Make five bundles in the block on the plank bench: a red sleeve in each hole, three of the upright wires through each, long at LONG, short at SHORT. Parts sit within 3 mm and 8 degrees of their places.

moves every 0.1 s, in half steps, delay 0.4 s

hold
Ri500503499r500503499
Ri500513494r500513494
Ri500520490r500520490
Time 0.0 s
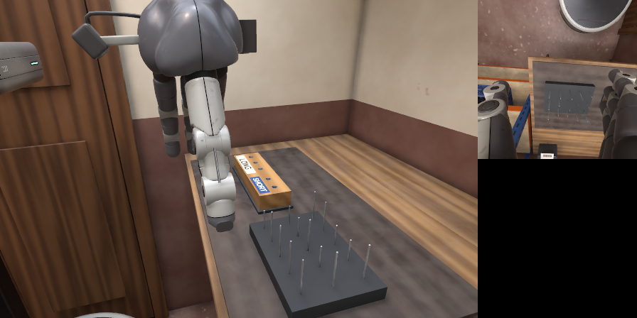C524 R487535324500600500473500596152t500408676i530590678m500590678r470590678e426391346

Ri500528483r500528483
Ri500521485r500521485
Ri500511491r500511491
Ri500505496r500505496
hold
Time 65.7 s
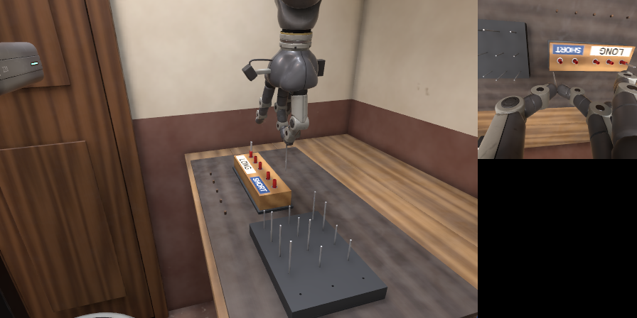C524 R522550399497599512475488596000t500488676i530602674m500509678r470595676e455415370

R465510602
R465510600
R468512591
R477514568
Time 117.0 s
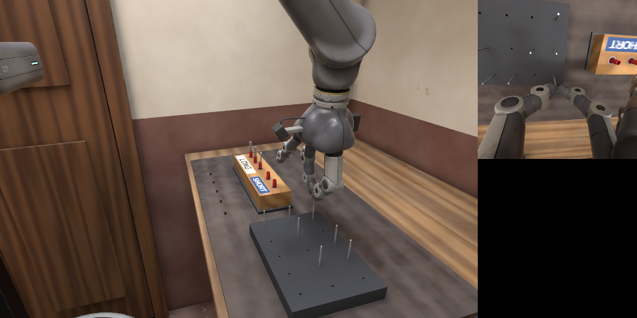C524 R535571374497599512475488596000t500488675i530616664m500509677r470616664e466436354

R464458578i500492504r500492505
R461478586r500492504
R459492588i500494503r500493503
R458500590i500494503r500495502e489482554
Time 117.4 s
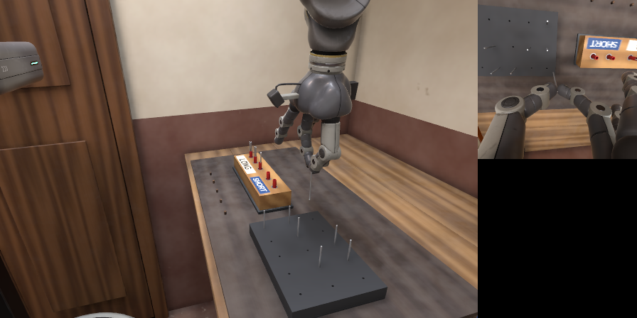C524 R534558378498599512475488596000t500488675i530607670m500509677r470608669e461426355

R458504592
R458508590
R461508584
R464510576
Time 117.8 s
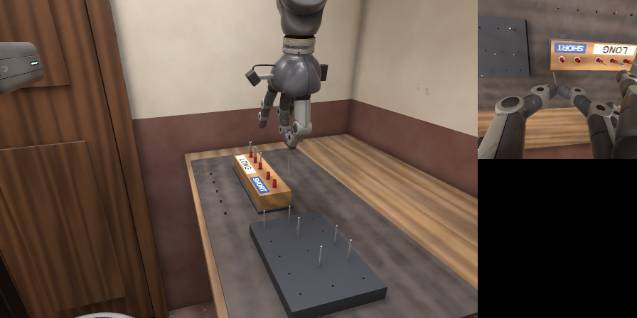C524 R524552398497599512475488596000t500488675i530598675m500509677r470597675e457418364

R474512558
R485512536
R492508515
hold
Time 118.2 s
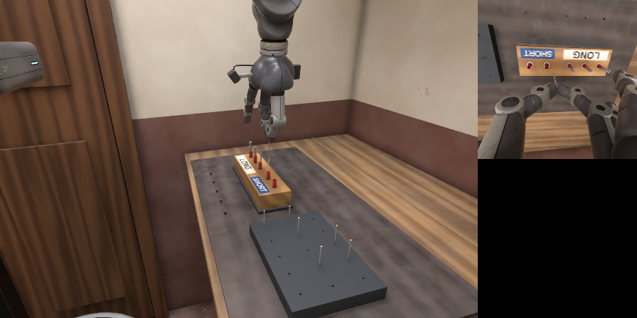C524 R515554418497599511475488596000t500488675i530595676m500509677r470596676e455415376

hold
hold
R495502505
R487504510
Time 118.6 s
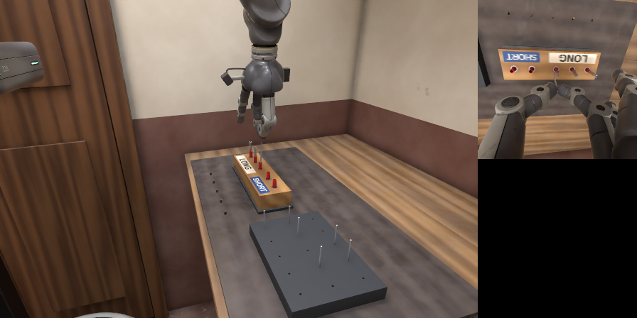C524 R511556425497599511475488596000t500488675i530595677m500509677r470596676e455416381

R496504513
R507502509
R509504505
R502506502
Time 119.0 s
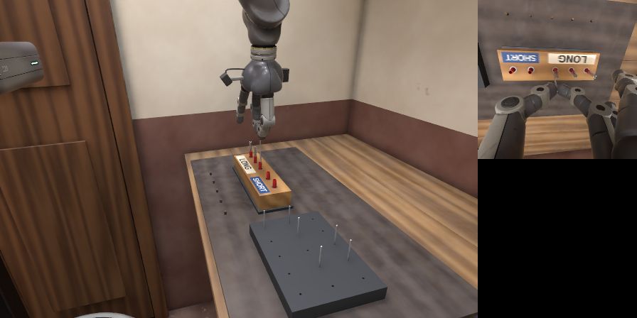C524 R510556425497599512475488596000t500488675i530595677m500509677r470596676e455416381

R498508500
R498510500
hold
hold
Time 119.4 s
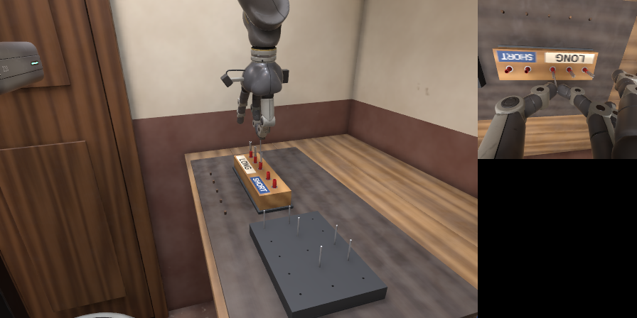C524 R511557427497599512475488596000t500488675i530595677m500509677r470596676e455417383

hold
R500510500
R498522500
R498532500
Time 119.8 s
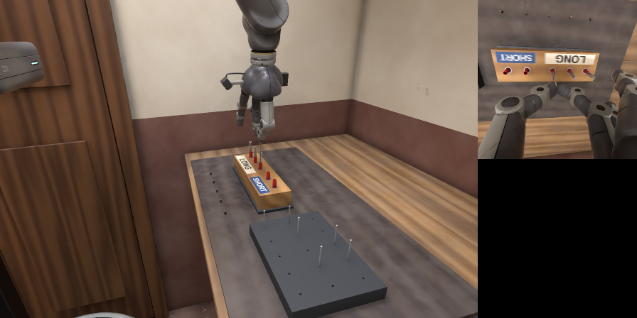C524 R511559427497599512475488596000t500488675i530595677m500509677r470596676e456418383

R498536500t500504498m500493497
R500534500t500501499m500498499
R500526500t500499500m500501500
R500514498t500498500m500502500
